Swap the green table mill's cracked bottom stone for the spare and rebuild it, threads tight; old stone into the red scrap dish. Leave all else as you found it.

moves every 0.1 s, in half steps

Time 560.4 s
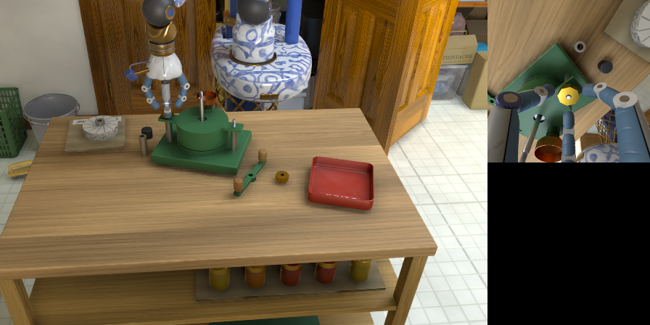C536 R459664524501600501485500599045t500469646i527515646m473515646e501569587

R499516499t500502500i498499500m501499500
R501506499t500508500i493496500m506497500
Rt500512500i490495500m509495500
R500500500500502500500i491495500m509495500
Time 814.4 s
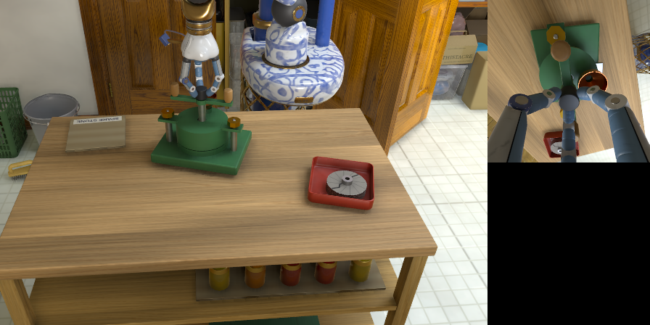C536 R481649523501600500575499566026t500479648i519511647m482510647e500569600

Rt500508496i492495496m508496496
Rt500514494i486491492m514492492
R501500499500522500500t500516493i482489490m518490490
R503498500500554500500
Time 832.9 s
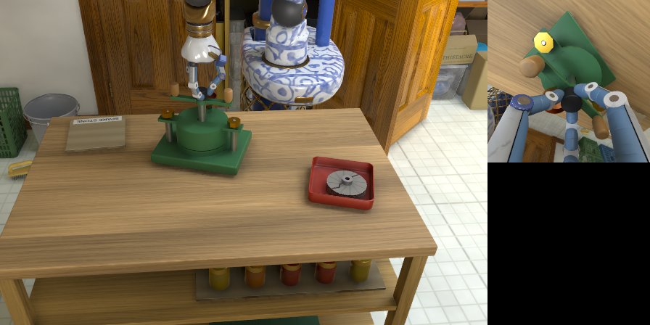C536 R482651523502600501400502497021t500485645i521504646m487515646e520565591

R502494496500572503500t500528482i457489469m531471470e506500497
R502492496499568501500i456492469m528467469
R500492494499552501500i455496470m526463469
R499500499500492500500t501526483i454499470m524461469
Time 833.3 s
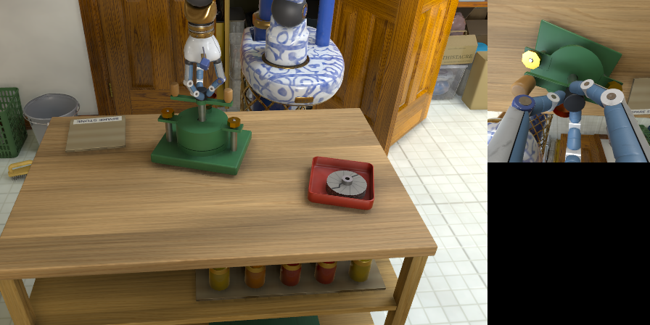C536 R483651523502600501409501542019t500488644i522497645m490516645e522565590

Rt501523484i453502471
Rt501523484i453503470m526465469
Rt501523484i453504470m529470468
Rt502523484i452504470
R499500499t502522485i452505470
Rt502522485i451506470
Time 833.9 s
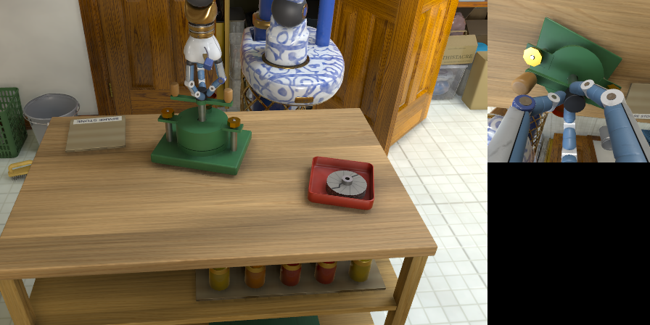C536 R483651523501600501405501531017t500488644i521498644m486509645e521565590

Rt502522485i451507469m528470468
Rt502522485m528469468
R500500500t502522485
Rt502522485m529469467
Rt502522485m530469465
Rt500520486i467488474m526498483
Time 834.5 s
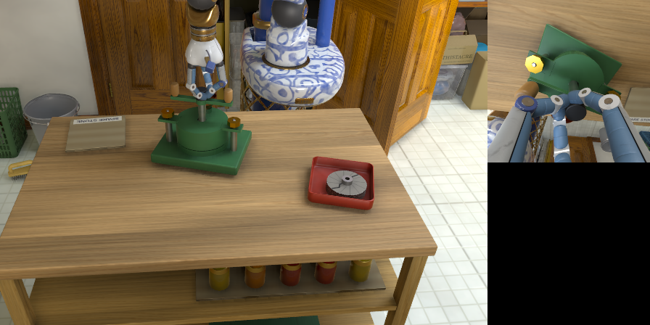C536 R484652520502600501405501531002t500494640i508500641m491489636e521565590

Rt500518488i472488476
Ri476491480
Rt500517487m526501483
Rt500518486
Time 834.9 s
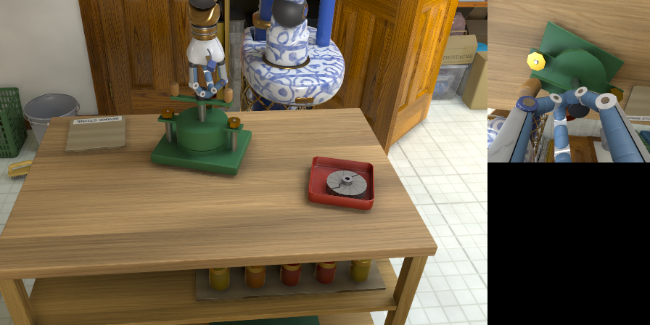C536 R485651522502600501405501531003t500495641i508496640m490490638e522565590

Ri476492479m524496481
R485496511t500509492i483496487m517500487
R483496511501498501500t500490501i502507501m499510501
Rt500475505i520518507m481520508
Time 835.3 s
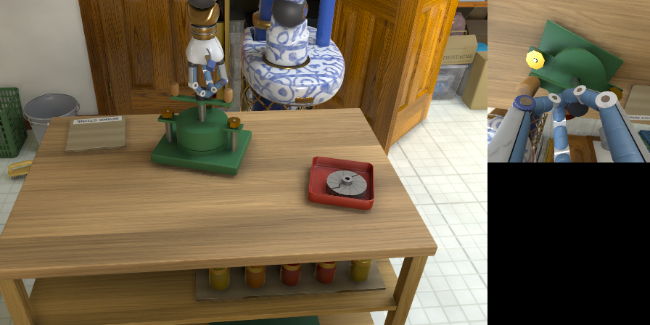C536 R484651522501600502405501530009t500490641i511493639m488492638e521565590

R485496508500498500500t500474505i523522508m477523509
Rt500482504i519523507m480517507
R496498504500496500500i511517504m493513503
Rt500501500i500507501m501506501
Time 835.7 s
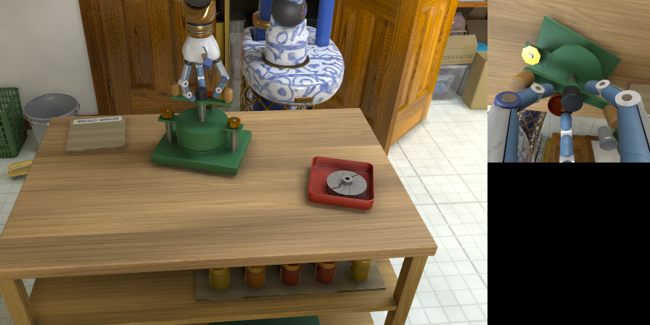C536 R482651523501600501404501529053t500468646i533517648m469515647e521565591

Rt500501500i495501500
R500492500500498500500m503500500
R500482500i496498499m502499500
R500466500t500501500i498498499m502499500
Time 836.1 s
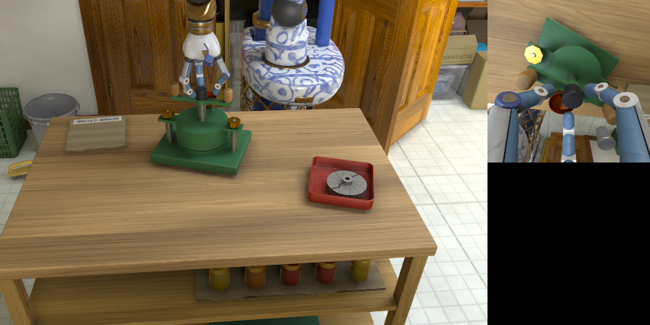C536 R482648523501600501404501528047t500469646i528517647m472516647e521564591

R501452501t500497500i502501499m497501500
R510434520500502500500t500491500i508504500m492504500
R524422544500504500500t500486500i512507500m488507500
R537428567500504500500t500486500i512507500m489507500
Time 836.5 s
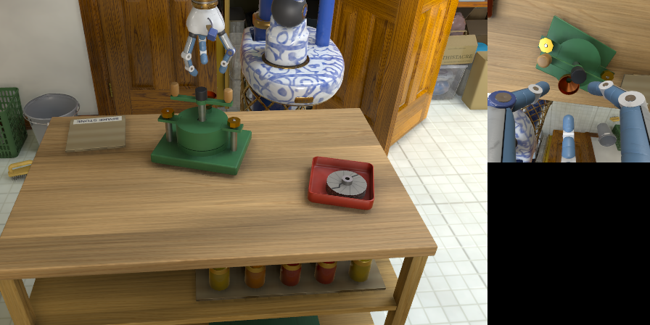C536 R485634529501600501404501529066t500458646i535521647m464520647e525560597

R542442578501504499500t500491500m492505500
R535462568501504499500
R525478548
R513492523
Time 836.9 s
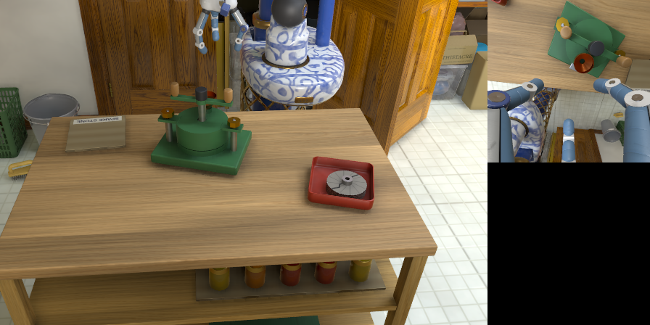C536 R492626542501600501405501531079t500452646i541524646m459524647e532553611

R505498509
hold
hold
hold
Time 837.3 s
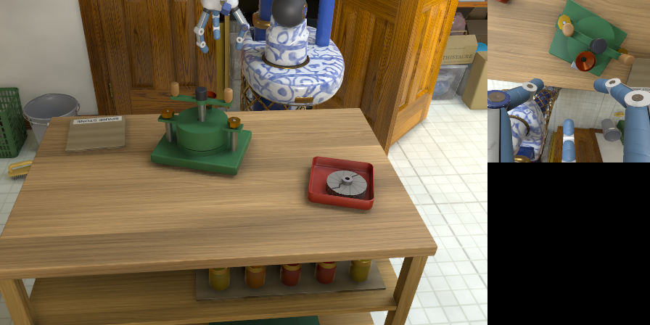C536 R492626542501600501405501531080t500452646i541524646m458524647e532553612

hold
hold
hold
hold
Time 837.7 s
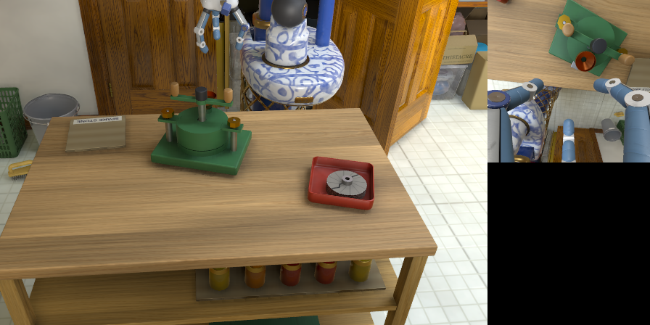C536 R492626542501600501405501531080t500452646i541524646m458524647e532553612

done
